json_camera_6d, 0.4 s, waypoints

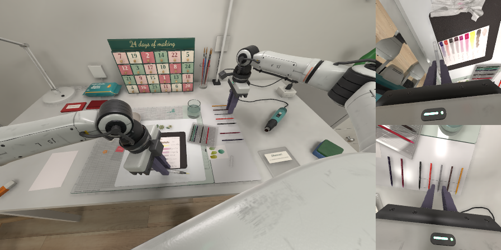R 219 -84 656, 0 66 75, -6 -75 66, 23. L -78 156 439, 26 66 71, 11 -75 65, 12. Base. Head -22 49. Camera 482, 0 -66 -75
{"right": {"position": [0.219, -0.084, 0.656], "rotation": [-0.998, 0.042, -0.042, -0.059, -0.752, 0.657], "gripper": 0.023}, "left": {"position": [-0.078, 0.156, 0.439], "rotation": [-0.958, 0.093, 0.271, 0.112, -0.748, 0.654], "gripper": 0.012}, "base": [0.000, 0.000, 0.000], "head": [-0.391, 0.851]}

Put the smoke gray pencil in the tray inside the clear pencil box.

{"right": {"position": [0.219, -0.084, 0.656], "rotation": [-0.998, 0.041, -0.042, -0.059, -0.752, 0.657], "gripper": 0.023}, "left": {"position": [-0.077, 0.164, 0.439], "rotation": [-0.939, 0.268, 0.218, -0.062, -0.752, 0.657], "gripper": 0.009}, "base": [0.000, 0.000, 0.000], "head": [-0.391, 0.851]}
